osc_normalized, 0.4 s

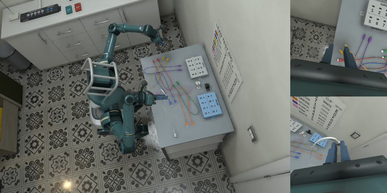R 424 -266 536, 89 -2 -45, 32 -68 66, 11. L 526 356 174, 44 -1 -90, 0 -100 1, 29. Base. Camera 401 -760 1699, -6 41 -91, 97 -20 -16

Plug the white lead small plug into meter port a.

[-0.183, 0.171, 0.291, 0.276, -0.177, -0.001, 0.99, 0.000, 0.000, 0.000, 0.000, 0.000, 0.000, 0.47, 0.000, 0.000, 0.000]
